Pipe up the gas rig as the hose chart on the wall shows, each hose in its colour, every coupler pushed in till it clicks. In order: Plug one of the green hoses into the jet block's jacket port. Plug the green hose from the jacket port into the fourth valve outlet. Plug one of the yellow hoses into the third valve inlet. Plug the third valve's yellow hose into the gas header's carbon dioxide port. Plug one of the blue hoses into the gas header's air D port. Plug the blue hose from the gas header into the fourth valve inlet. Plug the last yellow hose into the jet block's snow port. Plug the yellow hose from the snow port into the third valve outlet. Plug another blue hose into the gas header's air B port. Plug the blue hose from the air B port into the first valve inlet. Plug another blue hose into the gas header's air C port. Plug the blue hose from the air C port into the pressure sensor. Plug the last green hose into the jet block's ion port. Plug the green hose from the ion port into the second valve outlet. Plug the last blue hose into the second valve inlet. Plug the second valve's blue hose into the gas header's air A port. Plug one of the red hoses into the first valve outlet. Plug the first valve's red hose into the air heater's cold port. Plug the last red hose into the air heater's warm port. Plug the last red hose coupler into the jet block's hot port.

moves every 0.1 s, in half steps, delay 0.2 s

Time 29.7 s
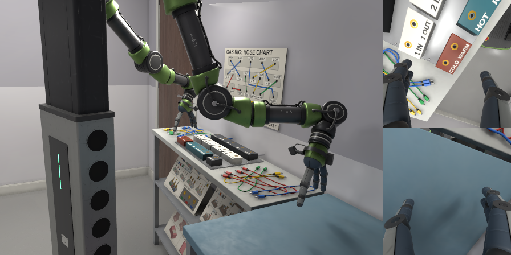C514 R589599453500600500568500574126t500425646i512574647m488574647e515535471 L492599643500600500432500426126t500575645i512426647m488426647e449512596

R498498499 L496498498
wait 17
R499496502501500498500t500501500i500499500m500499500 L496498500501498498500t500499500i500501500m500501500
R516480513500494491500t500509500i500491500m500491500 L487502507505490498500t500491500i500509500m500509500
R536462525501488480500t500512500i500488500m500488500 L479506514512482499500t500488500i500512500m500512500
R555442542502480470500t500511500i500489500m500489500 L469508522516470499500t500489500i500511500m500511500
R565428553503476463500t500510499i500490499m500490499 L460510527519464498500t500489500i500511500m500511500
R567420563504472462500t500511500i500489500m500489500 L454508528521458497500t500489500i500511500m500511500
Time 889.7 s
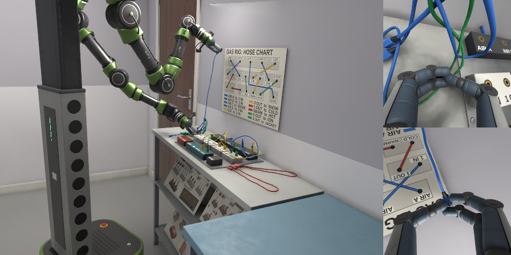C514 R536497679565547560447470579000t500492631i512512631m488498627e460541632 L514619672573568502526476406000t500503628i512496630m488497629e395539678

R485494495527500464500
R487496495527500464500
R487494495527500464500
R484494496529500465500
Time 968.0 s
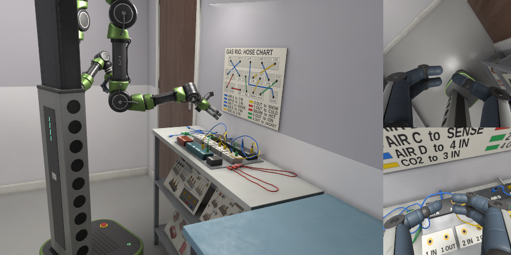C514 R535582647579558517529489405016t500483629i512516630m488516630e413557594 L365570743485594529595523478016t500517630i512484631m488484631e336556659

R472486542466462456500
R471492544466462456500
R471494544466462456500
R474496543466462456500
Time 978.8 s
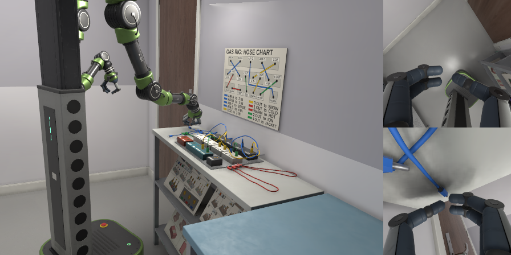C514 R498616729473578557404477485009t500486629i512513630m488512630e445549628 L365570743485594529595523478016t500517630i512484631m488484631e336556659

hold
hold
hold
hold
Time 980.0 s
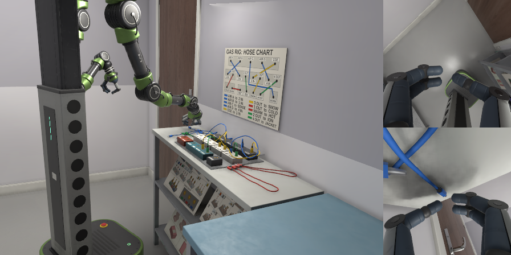C514 R497616728470572563405475483015t500483630i512516630m488516631e444550626 L365570743485594529595522478016t500517630i512484631m488484631e336556659

hold
hold
hold
hold
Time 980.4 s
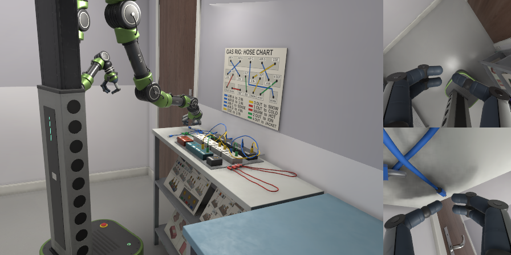C514 R497616728470571564405475483015t500483630i512516630m488516631e444550625 L365570743485594529595523478016t500517630i512484631m488484631e336556659

hold
hold
hold
hold
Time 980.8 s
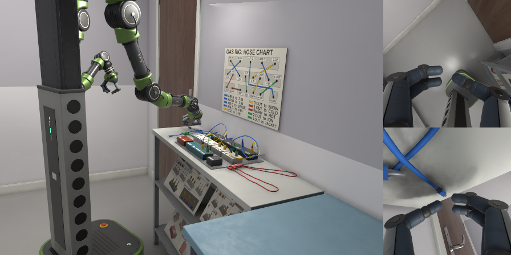C514 R497616728470571564405475483015t500483630i512516630m488516631e444550625 L365570743485594529595523478016t500517630i512484631m488484631e336556659

hold
hold
hold
hold
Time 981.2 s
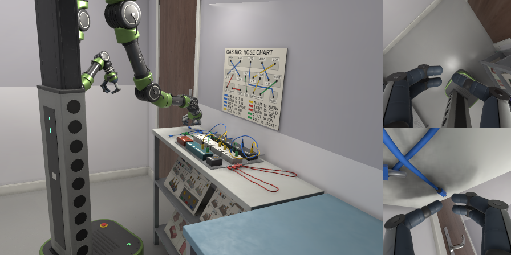C514 R497616728470571564405475483015t500483630i512516630m488516631e444550625 L365570743485594529595523478016t500517630i512484631m488484631e336556659

hold
hold
hold
hold
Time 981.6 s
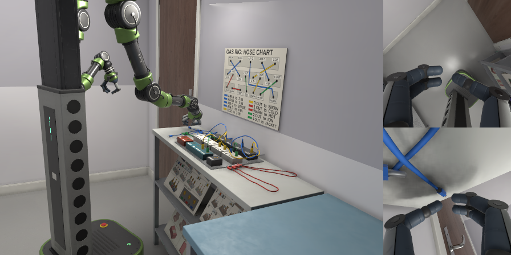C514 R497616728470571564405475483015t500483630i512516630m488516631e444550625 L365570743485594529595523478016t500517630i512484631m488484631e336556659

R504502502500504500500
R508506506500508500500
R508510506500508500500
R504512505
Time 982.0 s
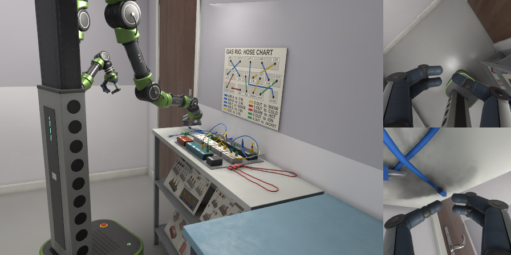C514 R498616728470571564405475484015t500483630i512516630m488516631e444550625 L365570743485594529595523478016t500517630i512484631m488484631e336556659

R500512500
R499512497
R499510497
R503508499
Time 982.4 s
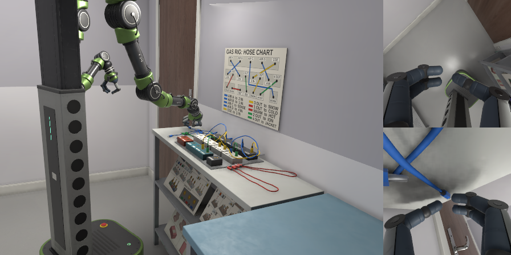C514 R499618729472571565404474487015t500483630i512516630m488516631e445549626 L365570743485594529595523478016t500517630i512484631m488484631e336556659

R512508504
R521508506
R521504506
hold
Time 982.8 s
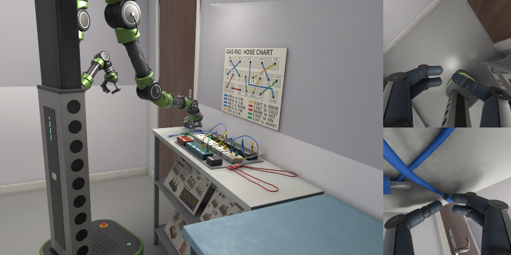C514 R500620730472571565404474487015t500483630i512516630m488516631e446549627 L365570743485594529595522478016t500517630i512484631m488484631e336556659

hold
hold
hold
hold
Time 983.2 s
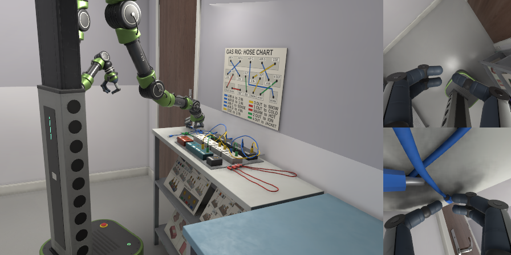C514 R502620730472571565404474487015t500483630i512516630m488516631e448547629 L365570743485594529595523478016t500517630i512484631m488484631e336556659

Rt500505500i500495500m500495500
R500500500
Rt500505500m500495500
R499500497t500505500i500495500m500495500
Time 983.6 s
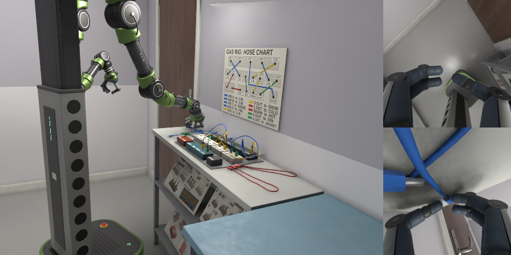C514 R502620730472571565404475487012t500485630i512514630m488514631e448547629 L365570743485594529595523478016t500517630i512484631m488484631e336556659

R499500497t500501500i500500501m500495500
Rm500495500
Rt500501499i500499499m500500499
Rt500504498i500497499m500500499
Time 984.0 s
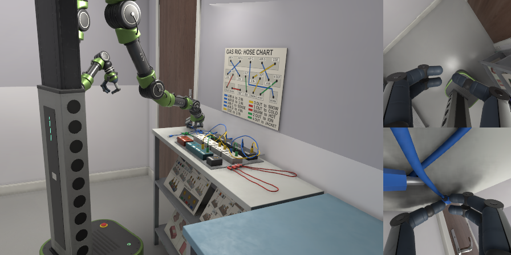C514 R502620730472571565404475487004t500488630i512512631m488507631e448547630 L365570743485594529595522478016t500517630i512484631m488484631e336556659

Rt500506497i500496498m500499498
Ri500495498
Rm500498499
hold
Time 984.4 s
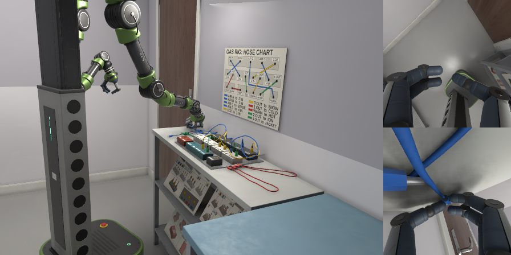C514 R502620730472571565404474487002t500490629i512512631m488507629e448547630 L365570743485594529595522478016t500517630i512484631m488484631e336556659

R496502498
hold
hold
hold
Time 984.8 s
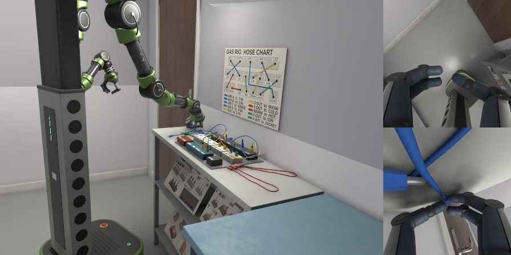C514 R502620730472571565404475487001t500491629i512512631m488505629e448547630 L365570743485594529595522478016t500517630i512484631m488484631e336556659

hold
hold
hold
hold
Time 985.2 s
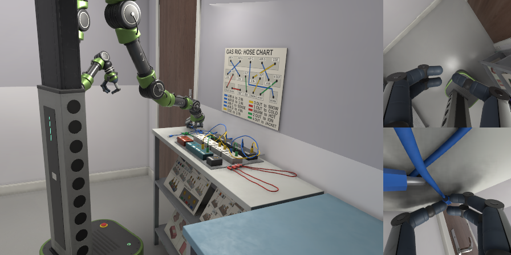C514 R502620730472571565404475487001t500491629i512512631m488505629e448547630 L365570743485594529595523478016t500517630i512484631m488484631e336556659

R499500497
R497492496
R497482496
R498470499t500502499i500494497
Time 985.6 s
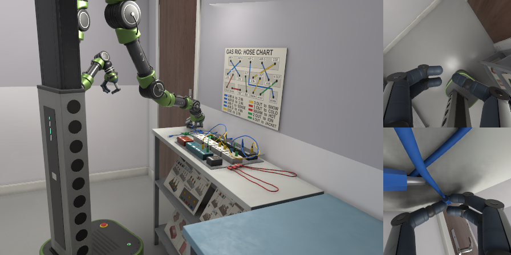C514 R502620730472571565404475487001t500491629i512512631m488505629e448547630 L365570743485594529595523478016t500517630i512484631m488484631e336556659

R500466500t500501500i500495497m500501501
R500474500t500500501
hold
Rt500501500
